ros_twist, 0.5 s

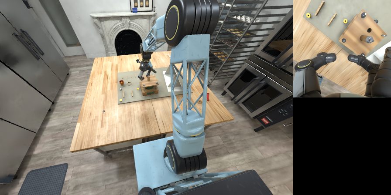R 743 37 1192, 7 4 -100, 59 -81 1, 31, tips 0 -28 158, 30 124 157, 0 26 160, -30 122 159. Base. Camera 14 187 1792, 62 -14 -77, -22 -98 0

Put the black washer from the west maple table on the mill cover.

twist: {linear: {x: -0.046, y: 0.216, z: -0.091}, angular: {x: -0.01, y: 0.04, z: -0.44}}
gripper: {position: 0.031}
thumb: {thumb_x: 0.000, thumb_y: 0.000, thumb_z: 0.000}
index: {index_x: 0.000, index_y: 0.000, index_z: 0.000}
middle: {middle_x: 0.000, middle_y: 0.000, middle_z: 0.000}
ring: {ring_x: 0.000, ring_y: 0.000, ring_z: 0.000}
cmd_vel: {linear: {x: 0.000, y: 0.000}, angular: {z: 0.000}}
